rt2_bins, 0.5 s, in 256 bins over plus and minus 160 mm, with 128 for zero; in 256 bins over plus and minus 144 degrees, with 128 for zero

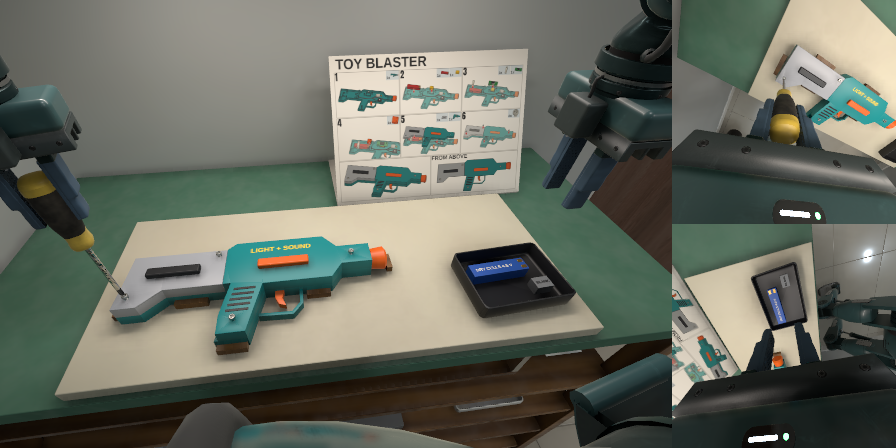R 317 -394 221, 0 0 -100, -98 20 0, 30. L 459 174 228, -1 0 -100, 10 -100 0, 29. Base. Head -19 43. Camera 108 -27 458, 69 -24 -68, -33 -95 0

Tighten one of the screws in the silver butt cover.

0 128 128 128 128 128 128 186 127 128 128 128 128 183 254 128 128 128 128 128
